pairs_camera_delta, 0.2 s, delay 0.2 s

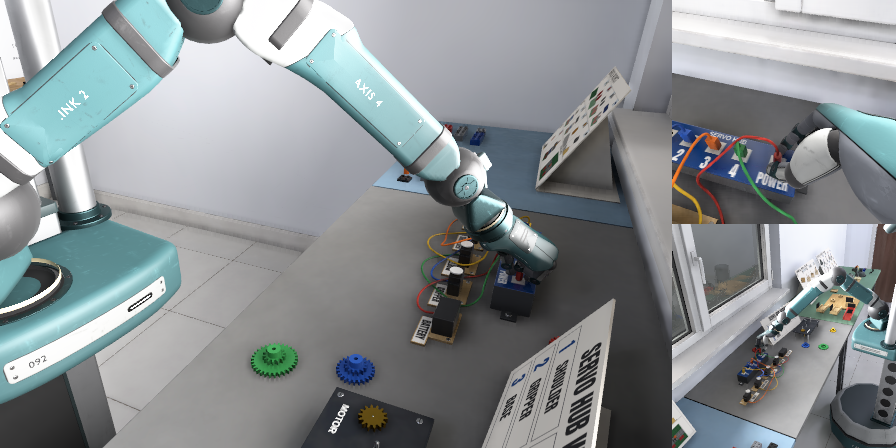R 288 76 746, 16 52 84, 85 36 -38, 5, tips 16 33 124, 17 61 125, 7 45 62. Base. Camera 452, 1 -90 -44

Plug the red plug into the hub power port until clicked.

position x=+0 y=-4 z=-3 rotation rx=-2.6 ry=-0.5 rz=-8.0 grip=+3 thumb thumb_x=-1 thumb_y=-3 thumb_z=+0 index index_x=-1 index_y=+2 index_z=+0 middle middle_x=-1 middle_y=-2 middle_z=+8 | base forward=+0 left=+0 turn_left=+0.0
